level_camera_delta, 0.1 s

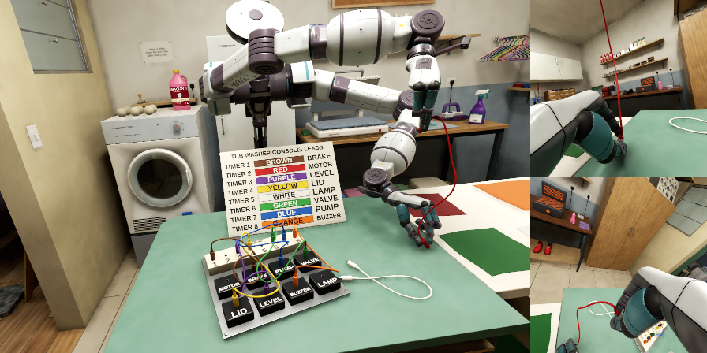R 399 158 744, 3 100 -2, -49 0 -87, 0, tips 23 44 154, 25 70 155, 8 56 78. L 442 505 740, 7 75 -66, -65 54 54, 0, tips 22 -42 153, 24 -71 155, 9 -54 93. Base. Camera 536, -2 35 94, 100 7 0

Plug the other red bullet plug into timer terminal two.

R500500500t503521493i504480492m500500500 L500500500500500500499t502480493i503520492m500500496 B500500500
